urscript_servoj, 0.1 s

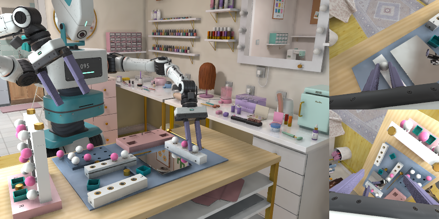R joints 143 60 -122 95 -63 78 -69, 503 -305 309, 36 25 -90, -91 -12 -40, 128. L joints 91 22 -105 57 103 -47 -8, 701 103 56, 41 -34 -85, -64 -77 -1, 27. Torso joints 366. Base. Camera 1273 -780 503, -61 74 -27, 77 64 1
servoj([2.4994, 1.0554, -2.1239, 1.6660, -1.0963, 1.3632, -1.1980]) # right
rq_move(0) # right
servoj([1.5861, 0.3833, -1.8306, 0.9945, 1.7974, -0.8128, -0.1414]) # left
rq_move(201) # left
set_torso([0.366])
set_base([0.000, 0.000, 0.0000])

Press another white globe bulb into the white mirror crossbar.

servoj([2.4874, 1.0408, -2.1234, 1.6435, -1.0892, 1.3610, -1.2082]) # right
servoj([1.5534, 0.3413, -1.8329, 0.9232, 1.8086, -0.8399, -0.1740]) # left
rq_move(255) # left
set_torso([0.365])
set_base([0.000, 0.000, -0.0001])
